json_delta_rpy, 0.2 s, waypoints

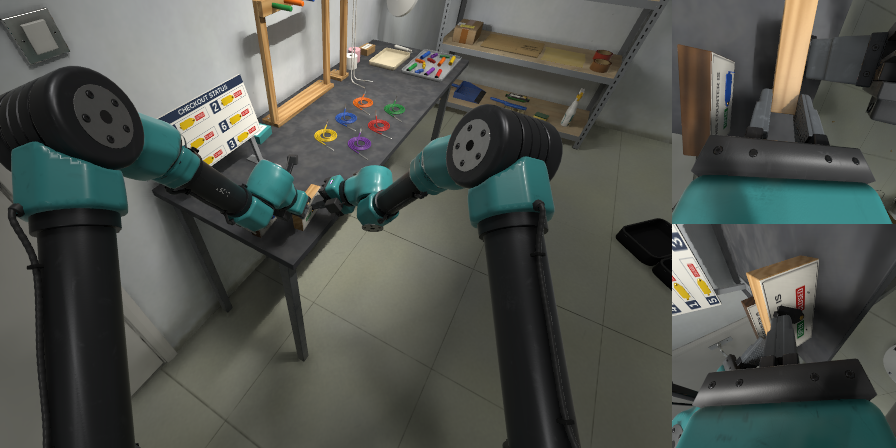R 741 48 64, 31 76 -57, -16 -55 -82, 0. L 699 101 77, 45 -20 -87, -39 -92 1, 29. Camera 50 0 721, 68 0 -73, 0 -100 0

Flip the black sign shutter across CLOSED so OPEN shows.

{"right": {"position": {"x": 3.9, "y": -6.7, "z": 4.9}, "rotation": {"roll": 0.9, "pitch": 2.7, "yaw": -1.6}}, "left": {"position": {"x": -0.1, "y": 0.1, "z": 0.9}, "rotation": {"roll": 0.3, "pitch": 0.0, "yaw": -0.8}, "grip": 0.00}}
